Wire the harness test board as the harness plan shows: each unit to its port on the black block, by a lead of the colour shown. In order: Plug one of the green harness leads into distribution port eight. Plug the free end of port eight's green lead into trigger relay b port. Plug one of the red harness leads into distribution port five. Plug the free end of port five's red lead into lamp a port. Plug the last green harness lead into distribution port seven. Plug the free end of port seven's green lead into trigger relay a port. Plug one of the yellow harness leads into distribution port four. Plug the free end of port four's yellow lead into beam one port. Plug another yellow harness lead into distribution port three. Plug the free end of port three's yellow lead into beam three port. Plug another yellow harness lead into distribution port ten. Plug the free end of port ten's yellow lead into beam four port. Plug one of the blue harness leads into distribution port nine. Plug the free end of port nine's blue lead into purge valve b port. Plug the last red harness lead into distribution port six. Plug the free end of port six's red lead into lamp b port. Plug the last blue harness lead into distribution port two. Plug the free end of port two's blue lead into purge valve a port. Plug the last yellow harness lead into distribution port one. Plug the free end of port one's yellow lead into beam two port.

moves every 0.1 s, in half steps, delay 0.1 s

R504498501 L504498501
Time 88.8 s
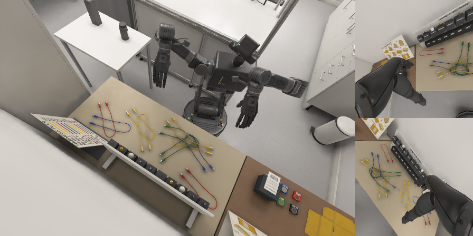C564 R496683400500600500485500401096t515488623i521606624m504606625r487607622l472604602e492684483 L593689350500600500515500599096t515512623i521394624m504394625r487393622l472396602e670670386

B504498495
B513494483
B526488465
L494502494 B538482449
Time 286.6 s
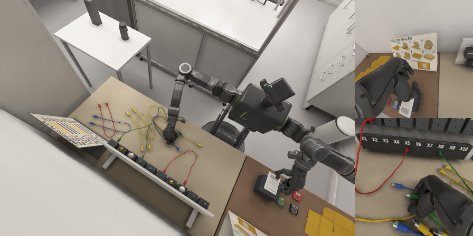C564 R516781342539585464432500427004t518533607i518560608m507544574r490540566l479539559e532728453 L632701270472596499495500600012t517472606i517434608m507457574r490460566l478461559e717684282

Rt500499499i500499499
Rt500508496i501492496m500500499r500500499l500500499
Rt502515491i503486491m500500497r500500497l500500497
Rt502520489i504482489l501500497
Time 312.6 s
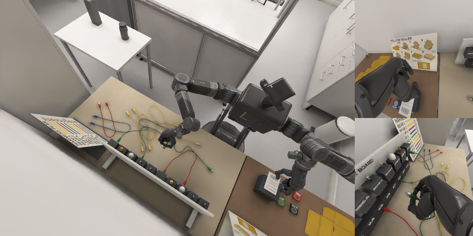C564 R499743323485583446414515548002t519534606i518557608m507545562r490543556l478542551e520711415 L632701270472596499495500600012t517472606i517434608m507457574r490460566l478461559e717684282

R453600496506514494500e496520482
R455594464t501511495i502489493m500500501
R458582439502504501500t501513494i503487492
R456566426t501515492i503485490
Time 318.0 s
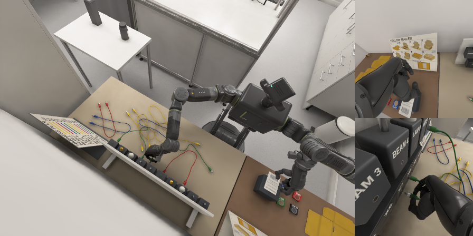C564 R480772307491589456414515548002t518534607i519557608m507545562r490543555l478542550e521717393 L632701270472596499495500600012t517472606i517434608m507457574r490460566l478461559e717684282

R493498489498500499500
R495496490
R495494490
R497492490
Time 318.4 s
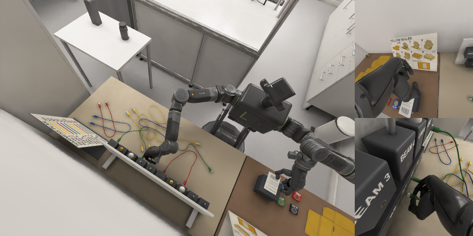C564 R479772304491589456414515548002t517534607i519557608m507545562r490543555l478542550e521717391 L632701269472596499495500600012t517472606i517434608m507457574r490460566l478461559e717684282

R497490490
Rt502511495i503488492m500500501r500500501l500499501
Rt502513494i503486491
R501494496t503514492i504484489
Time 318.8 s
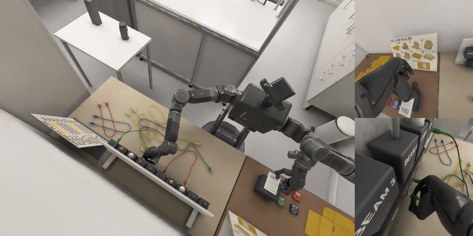C564 R478771304491589456414515549001t517534607i518557608m507545563r490543556l478542551e522717390 L632701270472596499495500600012t517472606i517434608m507457574r490460566l478461559e717684282

Rt503516491i504483488
Rt504519489i505481486
R500492494i505481485
R498492489
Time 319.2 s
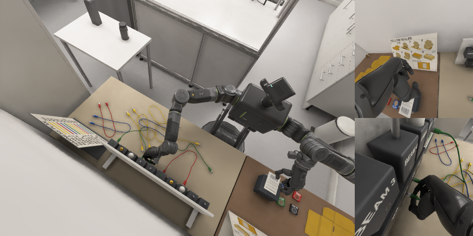C564 R478771304491589456414515549001t517535606i518557608m507545563r490543556l478541551e522717390 L632701270472596499495500600012t517472606i517434608m507457574r490460566l478461559e717684282

R496490486
R497490484
R496488482
R496488482
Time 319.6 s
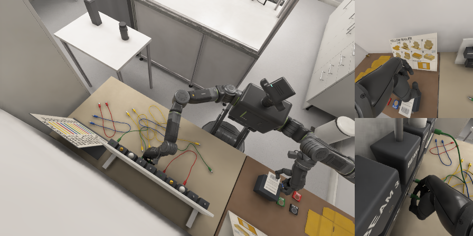C564 R477771303491589456414515549001t516535606i518557608m507545563r490543556l478541551e522717388 L632701270472596498495500600012t517472606i517434608m507457574r490460566l478461559e717684282

R498490482
hold
Rt504519489i504481487
hold
hold
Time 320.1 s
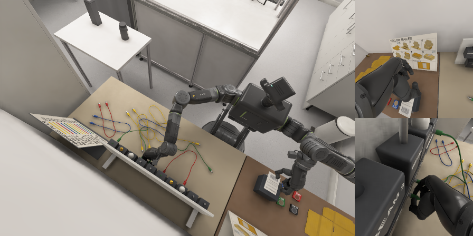C564 R477771302491590456414515549001t515535606i518557609m507545563r490543556l478541551e522717387 L632701270472596498495500600012t517472606i517434608m507457574r490460566l478461559e717684282

R501492492t503514492i503486491
R501494496t501504498i501495498
R502496501t500499500i500501500
R503498503t501498500
Rt501497500i500502499
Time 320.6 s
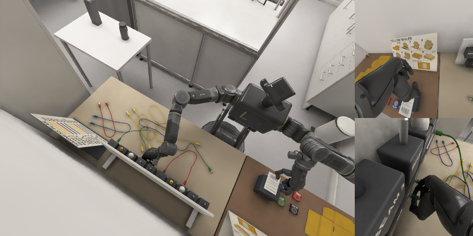C564 R477770302491589456414515548003t515534606i518559609m507545563r490543556l478541551e522717388 L632701269472596499495500600012t517472606i517434608m507457574r490460566l478461559e717684282

R504496506i500502499
R512476519t500494501i499508500m500499502r500499502l500500501
R522454535500498500500t501495501i499508500m500499506r500498503l501499504e494472536
R535436559t501497501i499505500r500497505l500499503e492468567
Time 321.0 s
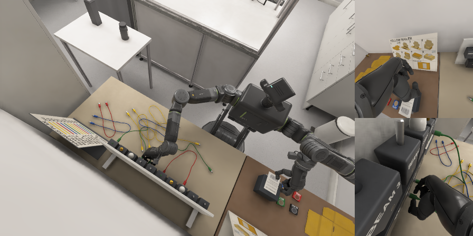C564 R479767305491589455414515548012t516528606i517566608m507544565r490542558l478541552e521715392 L632701269472596499495500600012t517472606i517434608m507457574r490460566l478461559e717684282

R545430577500496500500t501500500m500500506r500498506l501498505
R554430588500496500500i500499500m499500506l500500503
R559430586500494500500r500500504l500500503
R568440566499486502500l500500502
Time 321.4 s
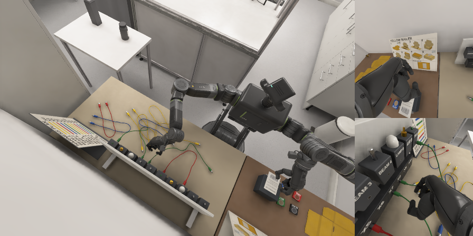C564 R488754320492589455412515546012t517528607i517567608m506544573r490540564l478540557e520711409 L632701270472596499495500600012t517472606i517434608m507457574r490460566l478461559e717684282

R583452541499478504500m500500501r500500502
R598478510499468504500
R606498488498462506500l501500501
R610514475496458505500
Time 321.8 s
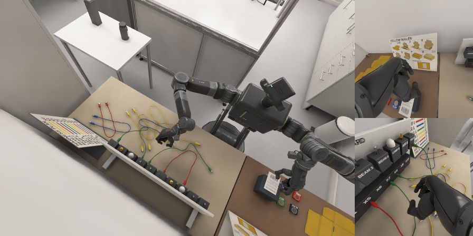C564 R505749324497588453405513529012t517528606i517567608m506544574r490540566l478540559e521711417 L632701270472596499495500600012t517472606i517434608m507457574r490460566l478461559e717684282

R612518471496456505500e499502497
R612518471494456504500l500499501e499496491
R609518472496456505500
R609518472494458506500
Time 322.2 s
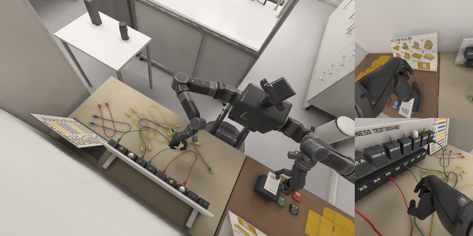C564 R526753319508587451400509501012t517528606i517566608m506544574r490540566l479539560e520711416 L632701270472596499495500600012t517472606i517434608m507457574r490460566l478461559e717684282

R610518470496456507500
R610518470494456506500
R610520470496456505500e500494456
R610522470494458504500
